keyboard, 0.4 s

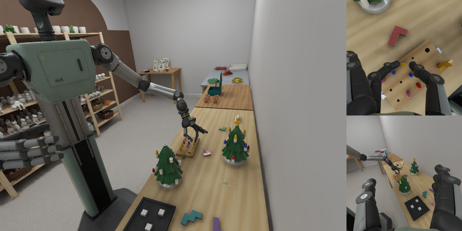R -339 195 352, 72 11 69, 69 3 -73, 126, tips 0 -75 145, 23 74 147, 0 74 147, -23 74 147. L 82 615 930, 26 84 -48, -88 -1 -48, 20, tips 0 20 145, 23 -100 131, 0 -18 147, -23 -102 129. Base. Camera 688, -4 42 91, 100 9 0

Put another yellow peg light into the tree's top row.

L> f23 w2
